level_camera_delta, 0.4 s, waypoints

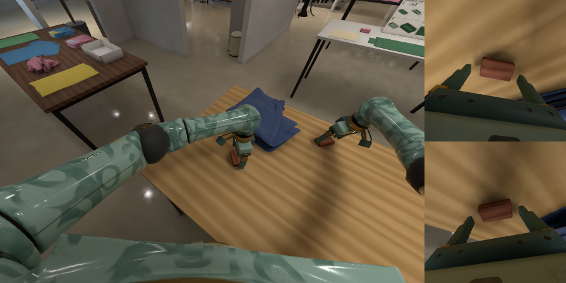R 528 541 427, -5 97 22, -97 0 -22, 99. L 108 541 341, 1 100 -1, -13 1 99, 101. Base. Camera 1421, 0 80 60, 100 0 0

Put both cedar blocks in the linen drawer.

R499522505500500499500 L500523501500500500500
